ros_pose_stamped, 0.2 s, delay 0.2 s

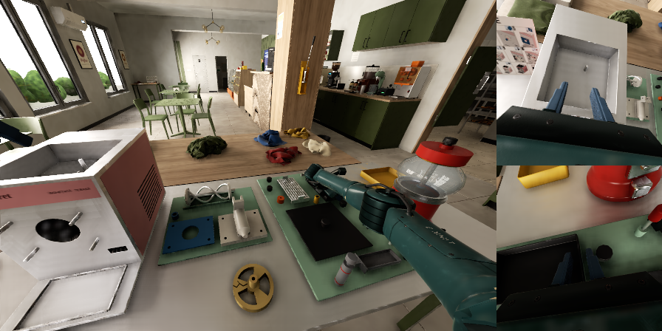R 608 -534 31, 3 -71 -71, -100 -4 0, 26. L 510 380 412, 64 0 -77, 0 -100 0, 43. Base. Camera 118 -18 532, 85 -18 -50, -20 -98 0
right_pose: {position: {x: 0.6085, y: -0.5337, z: 0.0315}, orientation: {x: 0.667, y: -0.639, z: 0.278, w: 0.264}}
right_gripper: {position: 0.0260}
left_pose: {position: {x: 0.5105, y: 0.3805, z: 0.4123}, orientation: {x: -0.940, y: 0.002, z: -0.340, w: 0.001}}
left_gripper: {position: 0.0429}
base: {forward: 0.0000, left: 0.0000, turn_left: 0.000}

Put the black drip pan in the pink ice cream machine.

right_pose: {position: {x: 0.6084, y: -0.5340, z: 0.0314}, orientation: {x: 0.667, y: -0.639, z: 0.278, w: 0.264}}
right_gripper: {position: 0.0000}
left_pose: {position: {x: 0.5105, y: 0.3804, z: 0.4124}, orientation: {x: -0.940, y: 0.002, z: -0.340, w: 0.001}}
